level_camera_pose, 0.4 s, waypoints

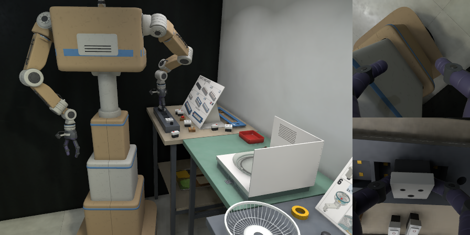R -96 533 1690, 1 100 4, -30 -3 95, 37, tips 0 -27 145, 0 27 145. L -600 697 1300, 2 98 -18, -85 11 52, 58, tips 0 38 146, 0 -37 147. Base. Camera 1454, 0 34 94, 100 -1 0
R476633672501600504470497595037t500500500i500500500 L350674575502598482415511552058t500500500i500500500 B500500500

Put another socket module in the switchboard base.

R475632672500600503468497595023t500537482i500449470 L350674575502598482415511552059t500500499i500499500
